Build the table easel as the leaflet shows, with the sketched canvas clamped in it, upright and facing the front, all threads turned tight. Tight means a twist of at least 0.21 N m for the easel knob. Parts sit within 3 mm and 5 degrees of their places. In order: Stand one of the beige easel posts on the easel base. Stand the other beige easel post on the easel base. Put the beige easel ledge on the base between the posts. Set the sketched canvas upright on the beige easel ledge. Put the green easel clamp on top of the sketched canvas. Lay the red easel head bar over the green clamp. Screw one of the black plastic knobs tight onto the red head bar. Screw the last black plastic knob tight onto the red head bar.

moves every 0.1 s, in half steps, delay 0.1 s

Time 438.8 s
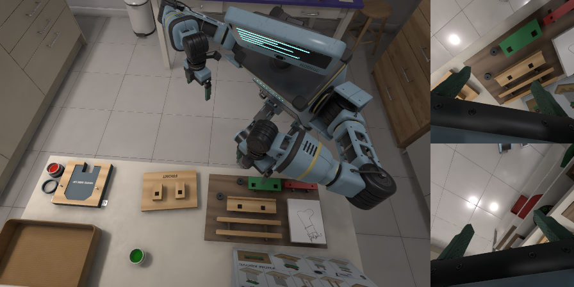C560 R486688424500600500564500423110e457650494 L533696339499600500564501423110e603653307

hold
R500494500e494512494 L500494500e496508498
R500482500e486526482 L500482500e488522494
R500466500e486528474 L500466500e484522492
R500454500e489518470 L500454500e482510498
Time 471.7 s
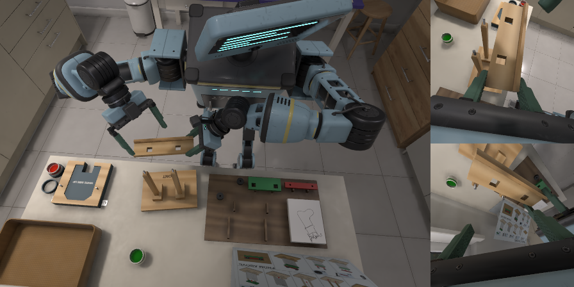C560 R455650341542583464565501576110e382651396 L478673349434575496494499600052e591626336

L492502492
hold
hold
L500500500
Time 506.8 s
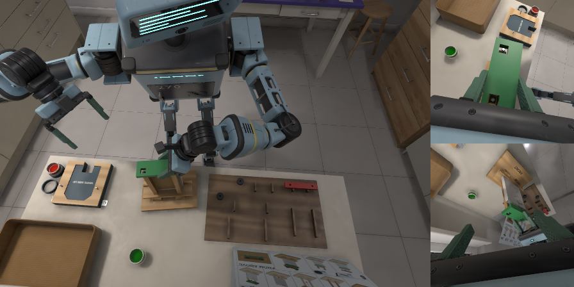C560 R413649347547583470553501585110e331650392 L457680332436576494492500600052e558669362

L500500500
L500502500502500500500
L500504500502502500500
L500508500
L500510500
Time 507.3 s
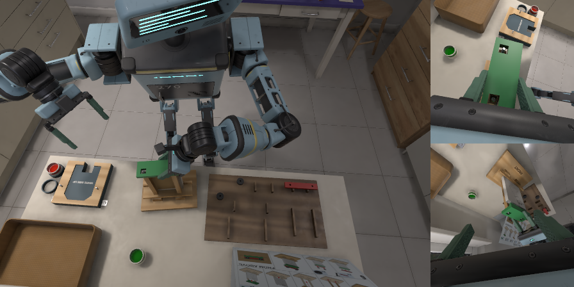C560 R413649347547583470553501585110e331650392 L457680332436577496492499600052e558669362

L500510500
L500510500
L500512500
L500512500
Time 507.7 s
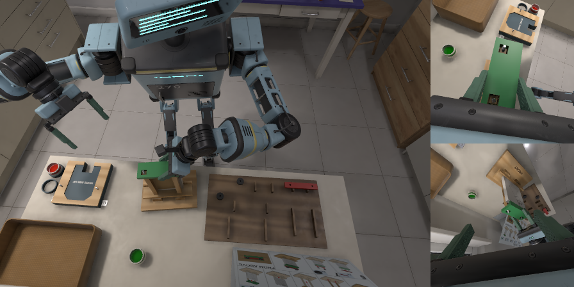C560 R413649347547583470553501585110e331650392 L457683332436576496492499600052e558671363

L500512500
L500512500
L500512500
L500510500
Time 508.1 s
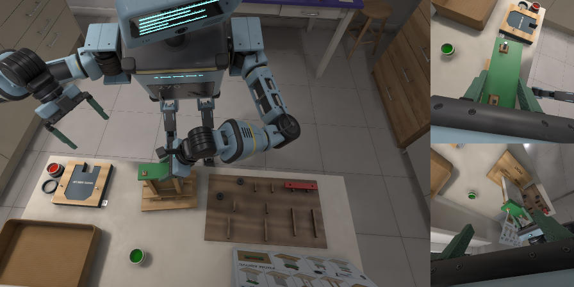C560 R413649347547583470553501585110e331650392 L457686332436576496492499600052e558673363

L500510500
L500512500
L500512500
L500510500
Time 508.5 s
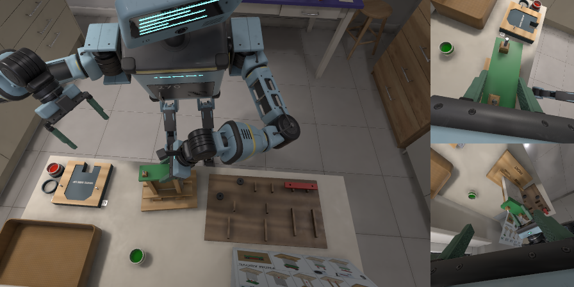C560 R413649347547583470553501585110e331650392 L457688332436577496492499600052e558674363

L500508500
L500500500
hold
hold
hold
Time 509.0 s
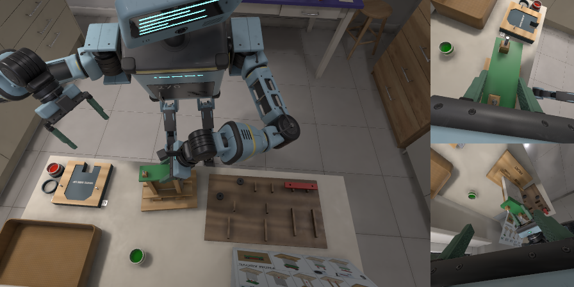C560 R413649347547583470553501585110e331650392 L457688332435576496492499600052e559674363

hold
hold
L500500500500500500518
hold
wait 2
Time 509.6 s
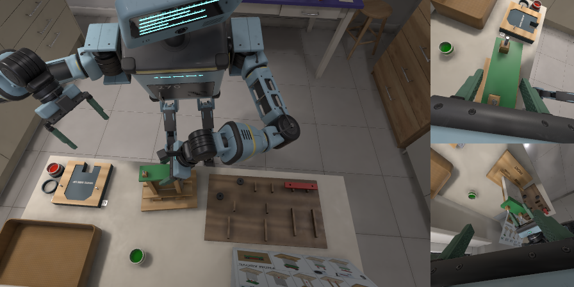C560 R413649347547583470553501585110e331650392 L457688332435576496492499600070e559674364

L500494500
L500462500
L506428500
L536418503
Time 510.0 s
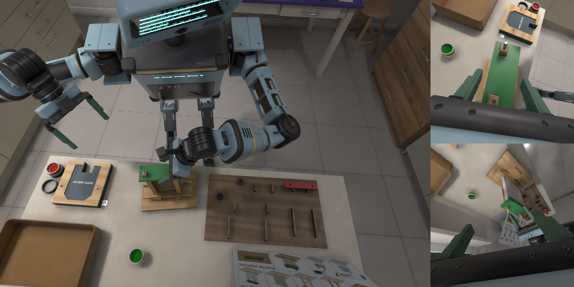C560 R413649347547583470553501585110e331650392 L458680332435576496492499600070e558670362

L574432505
L606466506500502500500
L620502508500504500500
L622528508502504500500
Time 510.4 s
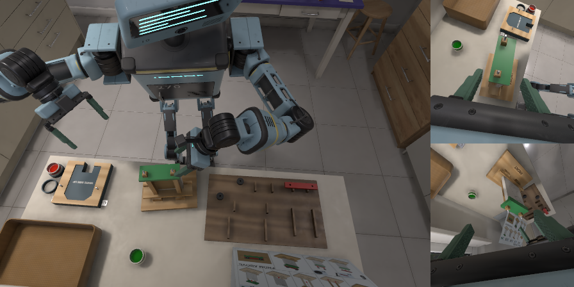C560 R413649347547583470552501585110e331650392 L475672333436576496493500600070e568666366

L620538508502504500500
L622544508500504498500
L622546508500504498500
L618548508500506500500
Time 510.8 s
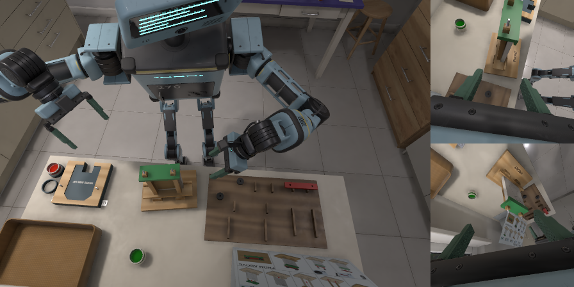C560 R413649347547583470552501585110e331650392 L501680334436577497496500600070e586672380

L616550508
L616550508502504500500
L620550508502504500500
L620550508500504500500
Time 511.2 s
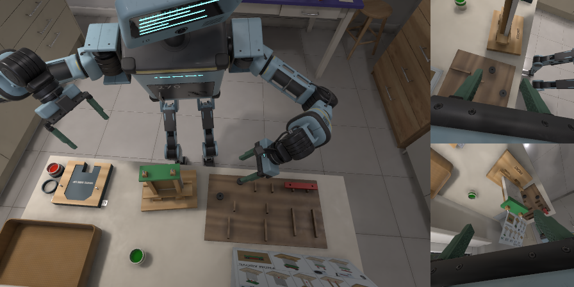C560 R413649347547583470552501585110e331650392 L527691336436577500499499600070e599675396

L616548508500504498500e531490557
L616548508500506498500e523488546
L618550506e517494538
L618550508500504500500e513496530
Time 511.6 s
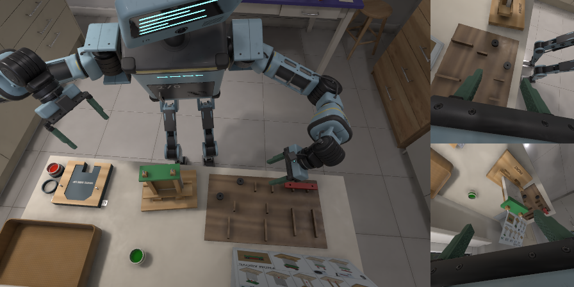C560 R413649347547583470553501585110e331650392 L556703337436577502502500600070e607673411

L618550508500504500500
L616548508
L610548506500502500500
L590538504
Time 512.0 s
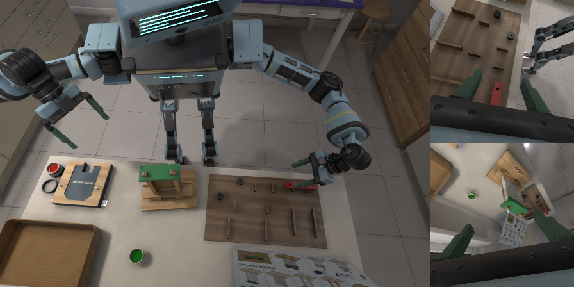C560 R413649347547583470553501585110e331650392 L579712338436577503504500600070e608673413

L566530505500502498500
L536516501
hold
hold
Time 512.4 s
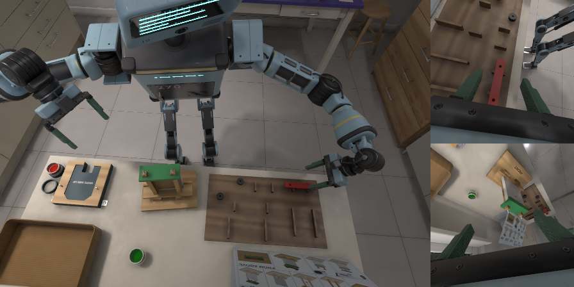C560 R413649347547583470553501585110e331650392 L591717339436577503505500600070e607674412

L498500500
L500506500500500500472
L502538498
L502570496500502500500
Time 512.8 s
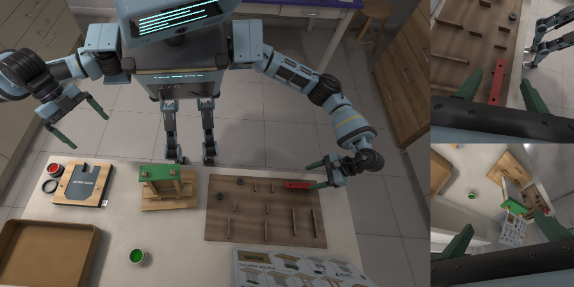C560 R413649348547583470552501585110e331650392 L591720338436577503505500600055e606675411

L500580496
L500570498
L500552500500500500500
L500536500
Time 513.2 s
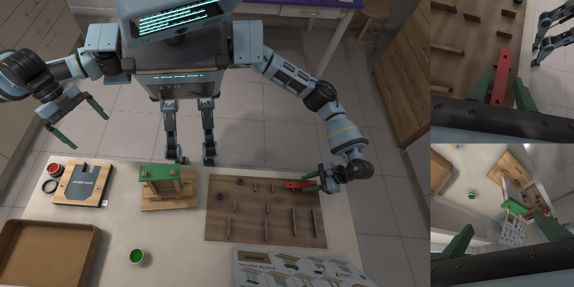C560 R413649347547583470553501585110e331650392 L591734338436577504506500600042e604680409

L500518500
L500506500
hold
hold
L500500500500500500471
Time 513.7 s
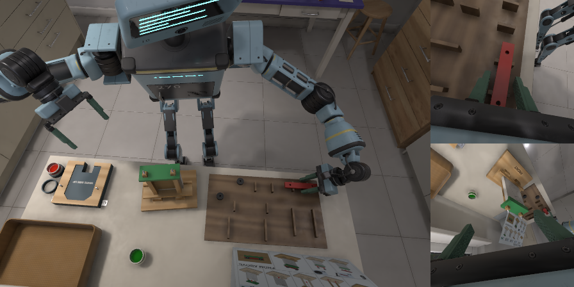C560 R413649347547583470552501585110e331650392 L591738338436577504506500600042e603682408

hold
hold
hold
L500480500
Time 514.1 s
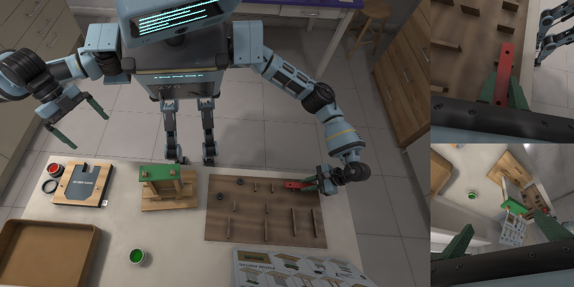C560 R413649347547583470552501585110e331650392 L591738338436577504506500600023e603682408

L500446500
L484418500
L452408505
L422414507
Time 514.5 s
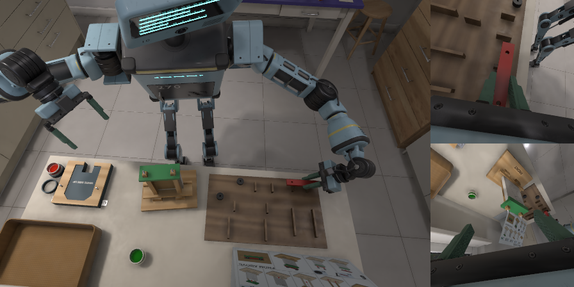C560 R413649347547583470552501585110e331650392 L590728338436577504506500600023e605678410

L402424508500498500500
L392436510500496502500e512476518
L388442510500496502500e506484506
L386446510500496502500e500494494
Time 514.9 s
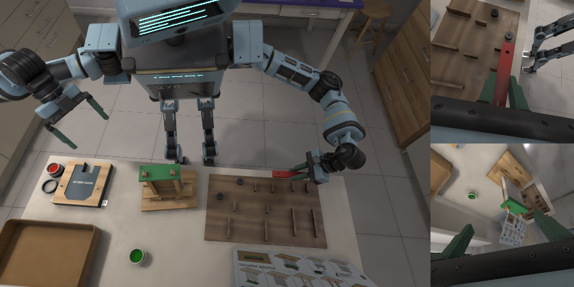C560 R413649347547583470552501585110e331650392 L570711340436577503505500600023e609673415

L386448508500494502500e496498486
L386448510500494500500
L386448510500494500500
L386450508500494500500
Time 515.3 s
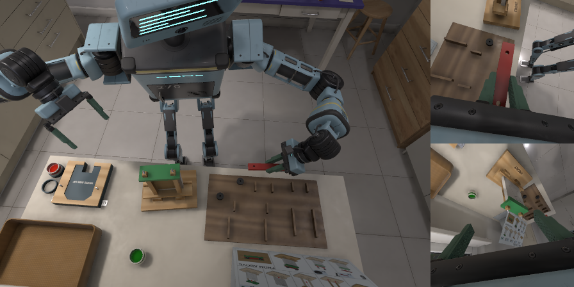C560 R413649347547583470553501585110e331650392 L542698343437577500501500600023e607672411

L384448508500494502500
L386448508500496502500
L388448508500496500500
L384448508500494500500e454490421
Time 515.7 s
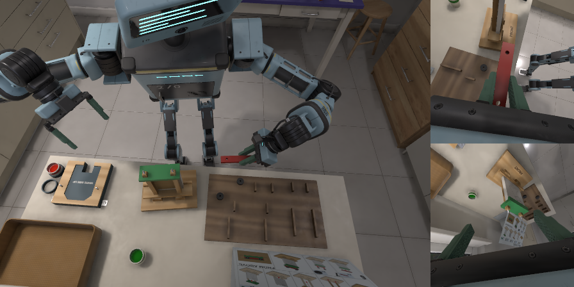C560 R413649347547583470553501585110e331650392 L521688345436577498497500600023e602674401

L384450508500494500500
L384452506
L382454504500496502500
L384464496
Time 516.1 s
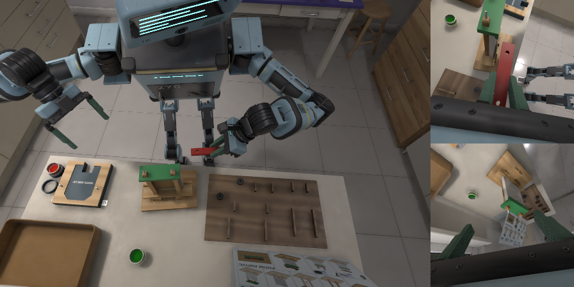C560 R413649347547583470553501585110e331650391 L495677347436577496494500600023e590671383

L386478486
L398492480500500500500
L418502478
L450506481
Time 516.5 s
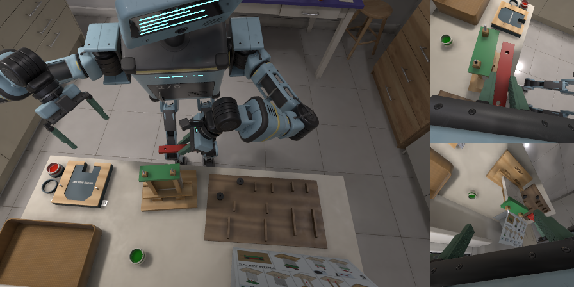C560 R413649347547583470553501585110e331650391 L471672346436577496493499600023e571667367

L480504490
hold
hold
hold
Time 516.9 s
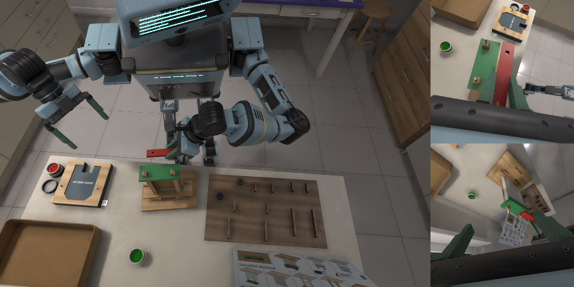C560 R413649347547583470552501585110e331650391 L464673343436577496493499600023e565667364

L488502476
L473506453500500502500
L469508447
L473508453498500504500
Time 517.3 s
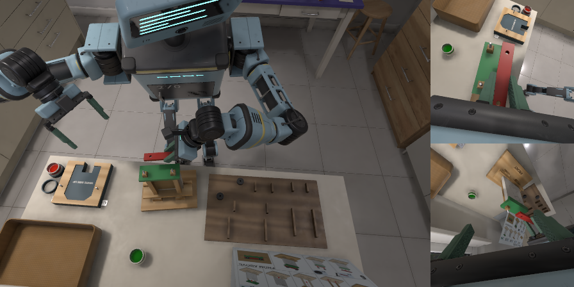C560 R413649348547583470553501585110e331650392 L461673338436576496493499600023e561667363

L481510466
L490514478
L496508490500500500500
L498504498
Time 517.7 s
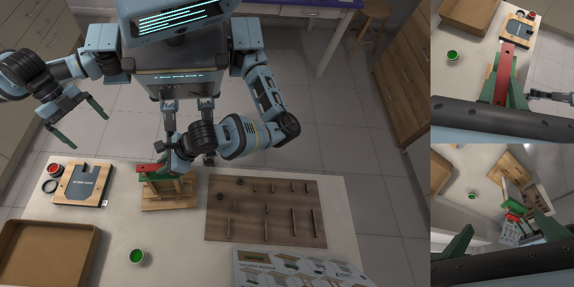C560 R413649347547583470553501585110e331650392 L457675330434575496493500600023e556668361

L500500500
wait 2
L498502500
L498504500
L498508500
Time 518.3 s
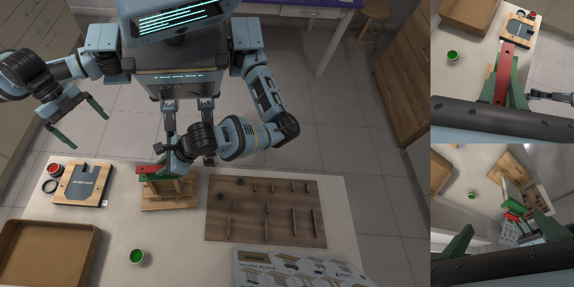C560 R413649347547583470552501585110e331650392 L457676330434575496493500600023e556668361

L500510500
L500512500
L500512500
L500512500
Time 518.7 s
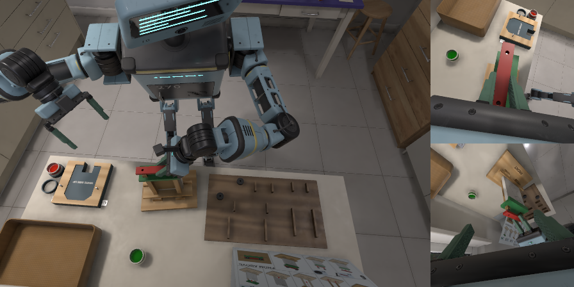C560 R413649347547583470553501585110e331650392 L456678330434575496493500600023e556669361

L500510500
L500510500
L500512500
L500512500
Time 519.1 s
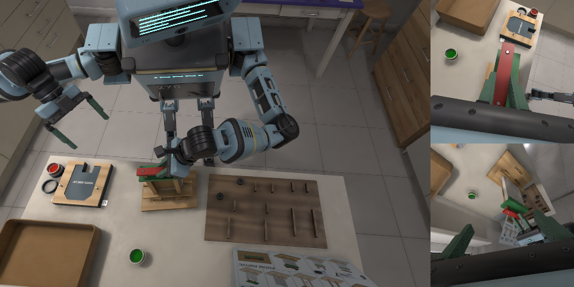C560 R413649347547583470553501585110e331650392 L456681330434575496493500600023e557671362

hold
L500500500
hold
hold
hold
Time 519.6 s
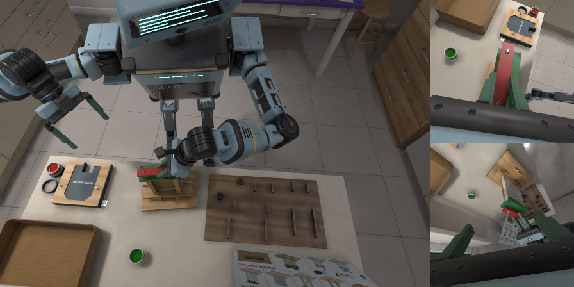C560 R413649347547583470553501585110e331650392 L456681330434575496493500600023e557671362

hold
hold
L500500500500500500523
hold
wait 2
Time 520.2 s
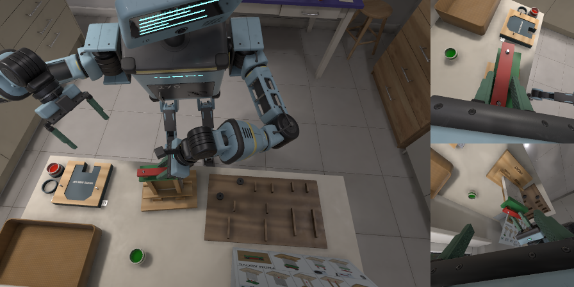C560 R413649347547583470553501585110e331650392 L456681330434575496493500600038e557671362

hold
hold
L502484500
L504450502
L526434505506494496500
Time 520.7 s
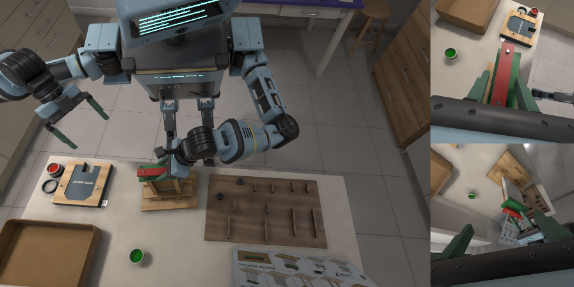C560 R413649347547583470553501585110e331650392 L457680330434575496493500600046e557671362

L570448515518482490500
L606482522528466483500
L618522524536452479500
L616556524539440473500
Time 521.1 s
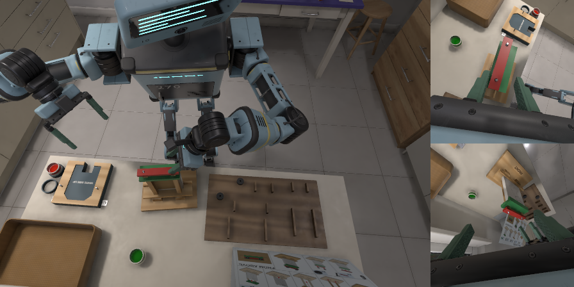C560 R413649347547583470552501585110e331650392 L473671333442581496474487596046e569663366

L606576522541434469500
L602586522539426467500
L598592520533422467500
L594594518529422467500
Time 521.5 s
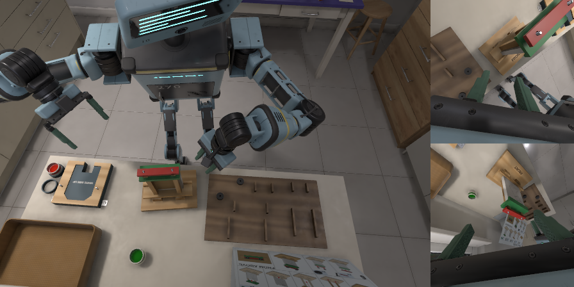C560 R413649347547583470552500585110e331650392 L494685337461592497433473569046e579664372

L592594518525422468500
L592592518517426468500
L590590518511430470500
L580580516508442476500
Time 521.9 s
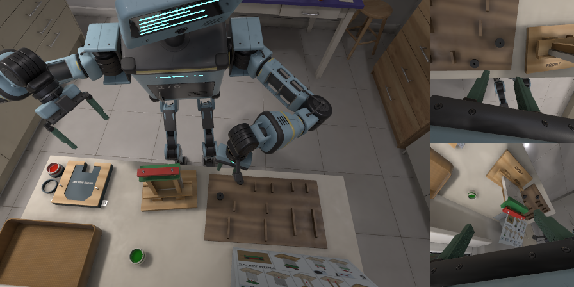C560 R413649347547583470552500585110e331650392 L514705341485599499402485516046e587668380

L564566515504458482500
L542544509502476488500
L518518504500490494500
hold
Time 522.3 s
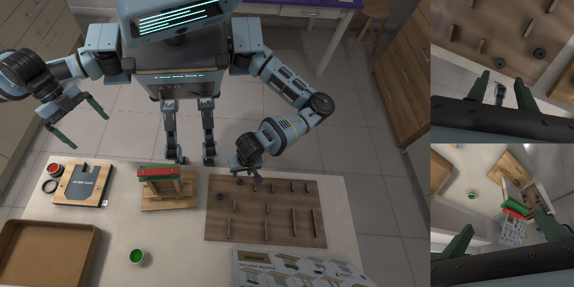C560 R413649347547583470553501585110e331650392 L528720344499600500402499482046e593672387

hold
L498500500
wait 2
L498500500
hold
